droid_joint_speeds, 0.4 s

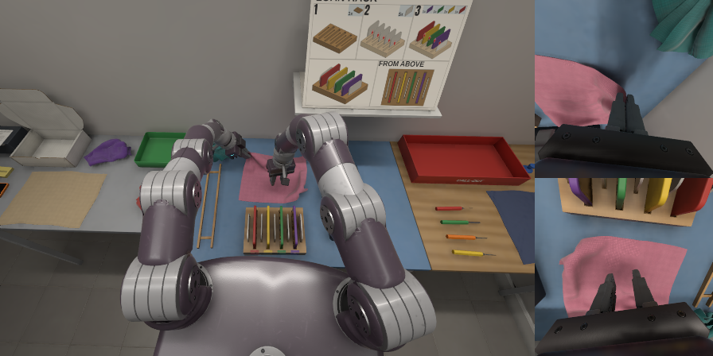R joints -21 75 -12 84 10 31 -8, 513 7 881, -1 9 -100, -34 93 9, 31. L joints 6 75 28 26 40 47 -119, 642 146 868, 22 -45 -87, 98 12 19, 6. Torso joints 814. Base. Head 5 57. Camera 14 7 1676, 54 4 -84, 8 -100 0

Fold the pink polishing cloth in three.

[-0.41, 0.19, -0.03, -0.37, -0.29, 0.23, 1.14, 0.64, 0.00, 0.00, 0.00, 0.00, 0.00, 0.00, 0.00, 0.98, 0.000, 0.000, 0.000, 0.000, 0.00, 0.00]
